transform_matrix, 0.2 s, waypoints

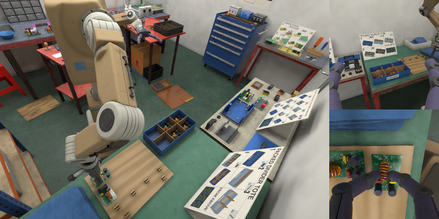R -128 -466 49, 0 0 -100, -29 96 0, 10, tips 0 -13 146, 0 13 146. L 348 105 386, 0 -100 -7, -100 0 -1, 126, tips 0 75 146, 0 -74 147. Base. Camera -58 -823 812, 38 59 -71, 89 -43 12
right matrix: -0.958 -0.287 0.003 -0.128 -0.287 0.958 0.003 -0.466 -0.004 0.002 -1.000 0.049; gripper: 0.010; thumb: 0.000 -0.013 0.146; index: 0.000 0.013 0.146
left matrix: -0.008 -1.000 -0.003 0.348 -0.071 0.003 -0.997 0.105 0.997 -0.008 -0.071 0.386; gripper: 0.126; thumb: 0.000 0.075 0.146; index: 0.000 -0.074 0.147
base: 0.000 0.000 0.000

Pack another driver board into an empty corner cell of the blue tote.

right matrix: -0.958 -0.287 0.003 -0.127 -0.287 0.958 0.002 -0.466 -0.004 0.001 -1.000 0.057; gripper: 0.000; thumb: 0.000 0.001 0.139; index: 0.000 -0.008 0.136
left matrix: -0.010 -1.000 -0.002 0.348 -0.070 0.003 -0.998 0.105 0.998 -0.009 -0.070 0.386
